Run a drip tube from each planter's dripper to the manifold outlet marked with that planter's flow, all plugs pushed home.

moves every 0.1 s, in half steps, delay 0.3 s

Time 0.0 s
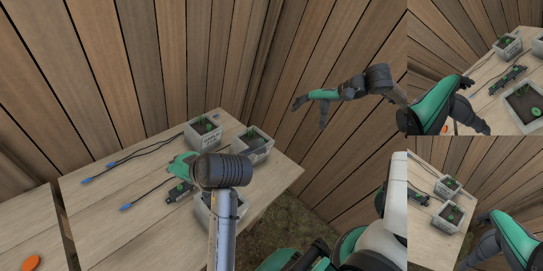C544 R599600382500600499444501583096t515488623i521606624m504606625r487607622l472604602e689589373 L497603313500600500556500417096t515512623i521394624m504394625r487393622l472396602e513609227

hold
Lm500502500
Li498500500m500519499r500511501l500502501
Li496500500m500544485r500542494l502524507
Li495500500m501554462r502563467l506554496
Lm502539457r503549448l507560467
Li498500500m501516471l504536455
Lm501503489l501509467
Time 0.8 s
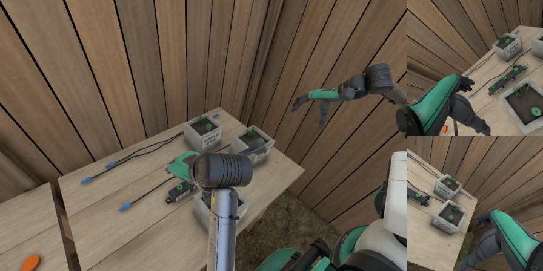C544 R599600382500600499444501583096t515488623i521606624m504606625r487607622l472604602e689589373 L497603313500600500556500417085t515512623i518395624m504430616r487426619l473413608e513609227

Lm501501494l500499486
Lm500500495r500499495l501500495
Rm500498500 Ll501499497
Ri498500500m500481499r500489501l500498501 Lm500500499r500500498
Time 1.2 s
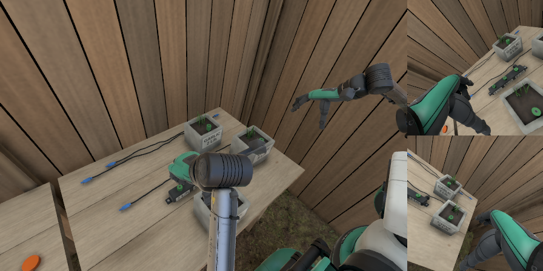C544 R599600382500600499444501583096t515488623i521606624m504606625r487607622l472604602e689589373 L497603313500600500556500417072t515512623i515395624m506456579r490461571l478462564e513609227

Ri496500500m500456485r500458494l502476507 Lr500500499
Ri495500500m502446462r502437467l506446496
Rm502461457r503452448l507440467
Ri498500500m502484471l504464455
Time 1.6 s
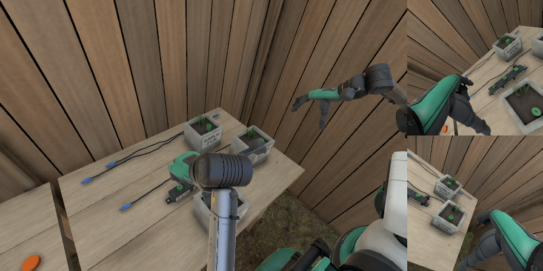C544 R599600382500600499444501583090t515488623i519605624m504582622r487588622l472596606e689589373 L497603313500600500556500417072t515512623i515394624m506457574r490460567l479461560e513609227

Rl501491467
Rm500499494l500501488
Rm500500495r500500495l501500495
R501490498l501501496e491506509 L501490498e496504507
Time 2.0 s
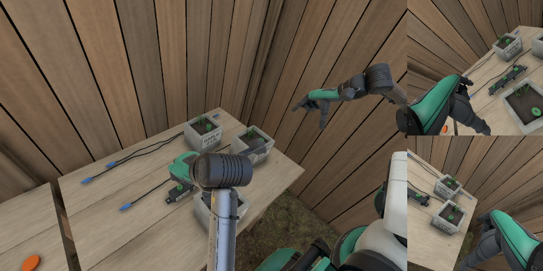C544 R599600382500600499444501583071t515488623i515605624m506543580r490540572l478537569e689589373 L497603313500600500556500417072t515512623i515394624m506457574r490460566l479461560e513609227

R503474495502500501500r500500498l501500498e479510518 L503472495502500501500e491502520
R503460495r500500499l500501499e474504518 L502460496e490494526
R501458498e474496513 L501460498e492492532
R501470503e479496509 L500470500e492496535
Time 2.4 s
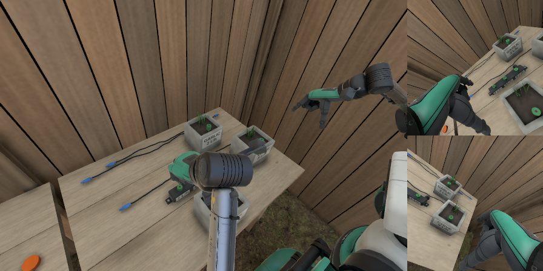C544 R599598382500600499444501583072t515488623i515606624m506543574r490540567l479539560e686590375 L497601313500600500556500417072t515512623i515394624m506457574r490460566l479461560e512609229

R497490505498500499500e482508508 L498490504498500499500e494514536
R497504505e486514508 L495504504e493520533
Le497514519
hold
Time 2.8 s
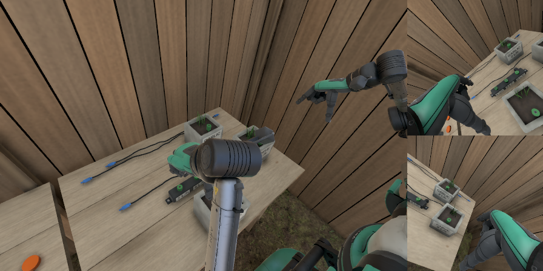C544 R600590381500600500444500583072t515488623i515606624m506543574r490540566l479539560e682590377 L498593312500600501556501417072t515512623i515394624m506457574r490460566l479461560e510609236

hold
L504496497
B503501501
R499500502 B510502504
